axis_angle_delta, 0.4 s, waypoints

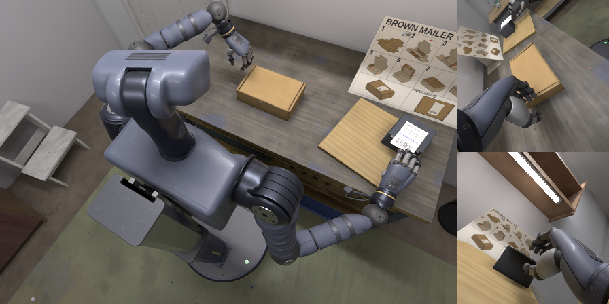R 461 -514 895, 92 -7 -38, 38 -3 93, 32, tips 15 23 125, 21 70 125, 4 70 125, -13 70 121, -28 73 109. L 574 165 932, 0 14 -99, 0 99 14, 32, tips 15 -23 125, 21 -70 125, 4 -70 125, -13 -71 122, -27 -73 109. Base. Camera -80 -258 1722, 32 29 -90, 49 -86 -11

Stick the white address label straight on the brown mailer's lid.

right position: 3.9 -0.3 0.1; gripper: 1.4; thumb: 0.0 1.0 0.0; index: 0.0 -0.9 0.1; middle: 0.0 -0.9 0.1; ring: 0.0 -0.8 0.0; little: 0.0 -0.9 0.0
left position: 0.1 0.0 0.0; gripper: 3.1; thumb: 0.0 0.0 0.0; index: 0.0 0.0 0.0; middle: 0.0 0.0 0.0; ring: 0.0 -0.1 0.0; little: 0.0 0.0 0.0
base: 0.0 0.0 0.0
